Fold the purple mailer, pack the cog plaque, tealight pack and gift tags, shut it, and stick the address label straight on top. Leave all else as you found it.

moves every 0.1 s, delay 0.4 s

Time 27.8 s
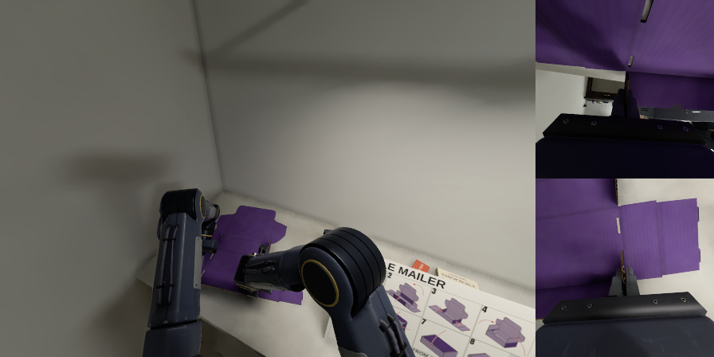C536 R493686341507594533597501476003e527570288 L434682347487560421599498483002e449591338

R497499494 L498499493
R495499489501499500500 L495500487499499500500
R492499485 L493499482
R491499484500499500500 L491499480499498500540
R492499486500499500500 L492499481499499500540
R494500488499499500500 L494496487499499500540
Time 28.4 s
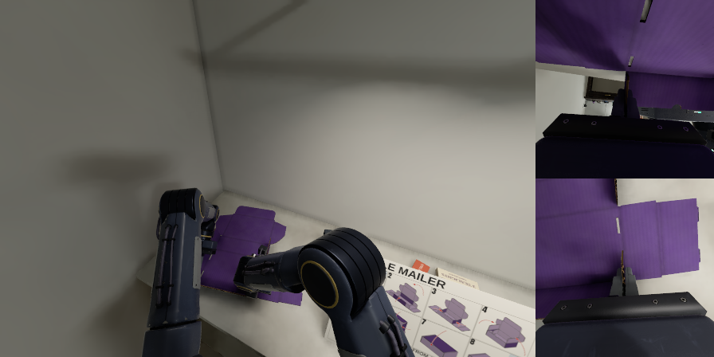C536 R492686339506594533597502477002e527570287 L433682345487560421598499483002e449590338

R497501494495498501500 L500482504499499500540
R499502498490497502500 L504468522501499500500
R500502502487498502500 L508474535507501499500
R500503502486497502500 L509490539513501498500
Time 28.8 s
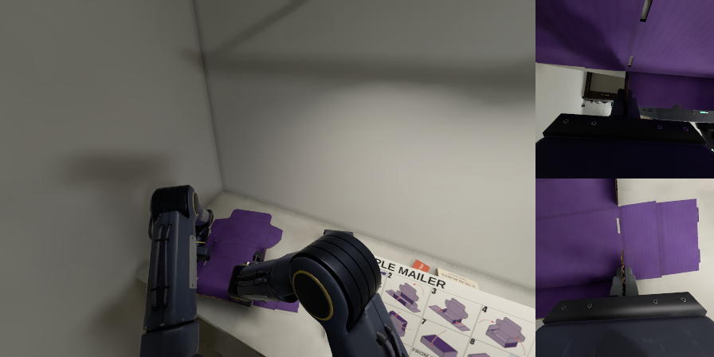C536 R489685334506594534598502479002e523568284 L430682338489561421599498484011e446586336

R500503502486497503500 L509504540516501498500
R501503501487497503500e524520523 L508512538518501498500
R500504501487497503500 L508514534518501498500
R500503501487497503500 L507512530516501498500
